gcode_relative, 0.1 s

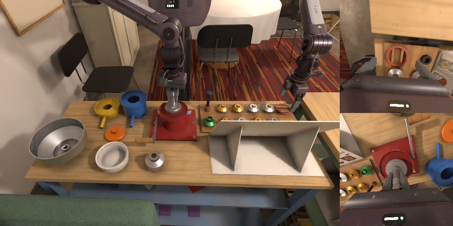R 449 -43 161, 1 0 -100, -25 -97 0, 19. L 381 511 61, 0 0 -100, 100 -5 0, 110. Base. Camera 1072 -38 691, -71 -2 -70, 1 100 -4

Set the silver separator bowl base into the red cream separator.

T1 G91 G1 X-0.1 Y0.4 Z-0.6 A0.0 B0.0 C0.0 S45.2
T2 G91 G1 X1.3 Y0.4 Z-9.9 A0.0 B0.0 C0.0 S91.0
